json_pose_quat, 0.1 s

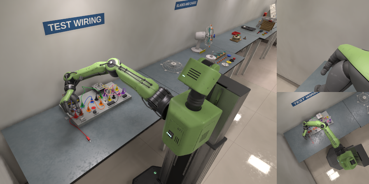R 392 -487 201, -14 72 -68, 91 36 19, 14, tips 15 26 125, 15 68 125, 7 43 74, -10 40 66. Base. Camera 626 292 957, -53 -60 -61, -79 61 9
{"arm": {"position": [0.392, -0.487, 0.201], "rotation": [0.270, -0.486, -0.778, -0.293], "gripper": 0.014, "thumb": [0.015, 0.026, 0.125], "index": [0.015, 0.068, 0.125], "middle": [0.007, 0.043, 0.074], "ring": [-0.010, 0.040, 0.066]}, "base": [0.000, 0.000, 0.000]}

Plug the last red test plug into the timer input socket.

{"arm": {"position": [0.389, -0.488, 0.189], "rotation": [0.278, -0.496, -0.770, -0.289], "thumb": [0.016, 0.026, 0.124], "index": [0.015, 0.067, 0.125], "middle": [0.006, 0.043, 0.074]}}
